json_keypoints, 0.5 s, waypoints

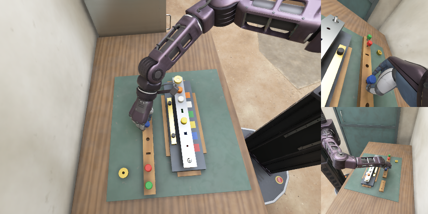R 506 -387 50, 0 0 -100, 87 49 0, 16, tips 13 20 105, 13 59 106, 6 37 62, -8 34 55, -18 33 50. Base. Camera 574 -167 599, -24 -40 -89, -82 56 -3
{"arm": {"points": [506.3, -387.3, 170.1, 490.3, -396.0, 50.2, 521.5, -378.6, 50.0], "thumb": [12.5, 19.8, 104.5], "index": [12.8, 59.4, 105.6], "middle": [5.7, 36.9, 61.9], "ring": [-8.1, 34.0, 55.1], "little": [-17.6, 33.3, 49.7]}, "base": [0.0, 0.0, 0.000]}

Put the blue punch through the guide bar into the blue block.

{"arm": {"points": [505.6, -387.2, 170.5, 496.5, -392.2, 50.5, 513.9, -382.3, 50.4], "thumb": [13.6, 30.4, 102.3], "index": [14.1, 47.1, 103.5], "middle": [5.6, 37.0, 61.1], "little": [-17.5, 33.3, 48.7]}, "base": [0.1, 0.1, 0.001]}
